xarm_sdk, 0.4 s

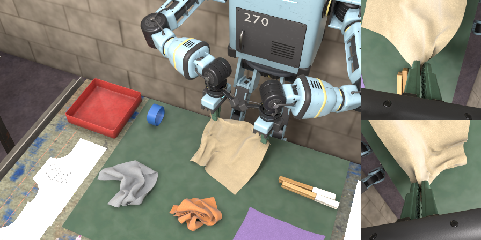R 449 -53 1000, -1 1 -100, 99 -16 -1, 5. L 474 134 997, -1 0 -100, -99 15 1, 5. Base. Camera 1405 322 2158, -58 -31 -75, -44 90 -3
right.set_servo_cartesian([449.3, -53.1, 999.5, -179.5, -0.5, 80.6])
right.set_gripper_position(40)
left.set_servo_cartesian([473.5, 134.0, 997.4, 179.5, 0.0, -98.7])
left.set_gripper_position(40)
base.move(0.0, 0.0, 0.0)

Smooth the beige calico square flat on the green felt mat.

right.set_servo_cartesian([497.6, -73.3, 1046.4, -179.8, -0.4, 84.4])
right.set_gripper_position(33)
left.set_servo_cartesian([510.8, 117.7, 1044.3, 179.3, 0.1, -94.9])
left.set_gripper_position(34)
base.move(-0.1, -0.1, 0.0)
